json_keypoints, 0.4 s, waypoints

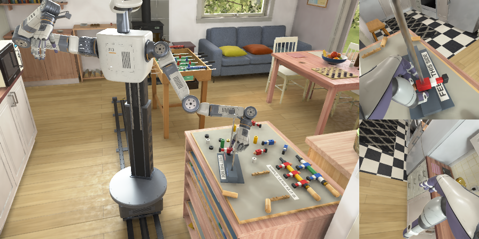R 360 -270 555, 0 0 -100, 100 0 0, 96, tips 15 -12 123, 21 106 124, 4 106 125, -13 107 122, -28 104 102. L 313 661 83, 7 -42 -91, -98 -17 0, 18, tips 15 -24 124, 15 -71 125, 6 -43 74, -10 -41 64, -22 -39 60. Base. Camera 1520 584 932, -86 -15 -49, -18 98 2
{"right": {"points": [360.0, -270.0, 675.1, 302.0, -269.9, 555.1, 418.0, -269.9, 555.1], "thumb": [14.9, -12.0, 123.1], "index": [21.1, 105.7, 124.2], "middle": [3.9, 106.3, 125.3], "ring": [-12.5, 106.7, 121.6], "little": [-28.1, 104.4, 102.2]}, "left": {"points": [304.8, 711.0, 191.7, 294.4, 657.7, 83.0, 332.0, 664.3, 82.8], "thumb": [15.1, -23.6, 124.1], "index": [15.2, -70.5, 125.3], "middle": [6.5, -43.2, 73.9], "ring": [-9.9, -41.0, 64.4], "little": [-21.8, -39.4, 59.5]}, "base": [0.0, 0.0, 0.000]}

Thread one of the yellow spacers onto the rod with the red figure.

{"right": {"points": [360.0, -269.9, 675.2, 302.0, -269.8, 555.2, 418.0, -269.8, 555.2]}, "left": {"points": [262.5, 757.1, 210.5, 259.8, 702.9, 101.4, 299.8, 717.7, 101.4], "thumb": [15.1, -20.6, 124.1], "index": [15.2, -73.5, 125.3], "middle": [6.4, -43.3, 73.5], "ring": [-9.9, -40.0, 65.4], "little": [-21.5, -39.4, 59.0]}, "base": [0.1, 0.0, 0.000]}
